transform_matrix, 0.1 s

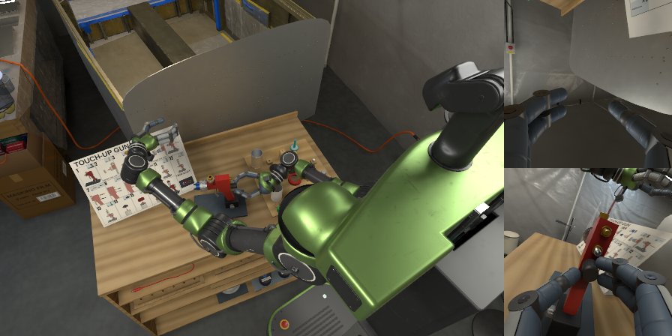R 561 137 1023, 41 91 0, 81 -36 46, 19, tips 0 -18 145, 12 18 146, -12 18 147. L 792 285 1248, 42 -90 -11, 91 42 -4, 51, tips 0 34 145, 12 -33 146, -12 -34 146. Base. Camera -84 457 2066, 52 -32 -79, -53 -85 -1
right matrix: -0.426 0.808 0.406 0.561 0.185 -0.362 0.914 0.137 0.886 0.464 0.004 1.023; gripper: 0.019; thumb: 0.000 -0.018 0.145; index: 0.012 0.018 0.146; middle: -0.012 0.018 0.147
left matrix: -0.080 0.905 0.417 0.792 0.081 0.423 -0.903 0.285 -0.993 -0.038 -0.107 1.248; gripper: 0.051; thumb: 0.000 0.034 0.145; index: 0.012 -0.033 0.146; middle: -0.012 -0.034 0.146
base: 0.000 0.000 0.000

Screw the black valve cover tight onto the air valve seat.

right matrix: -0.523 0.750 0.406 0.561 0.232 -0.333 0.914 0.138 0.820 0.572 0.000 1.023; gripper: 0.021; thumb: 0.000 -0.019 0.145; index: 0.012 0.019 0.146
left matrix: -0.081 0.905 0.417 0.792 0.082 0.423 -0.902 0.285 -0.993 -0.039 -0.108 1.248; index: 0.012 -0.034 0.146; middle: -0.012 -0.033 0.146
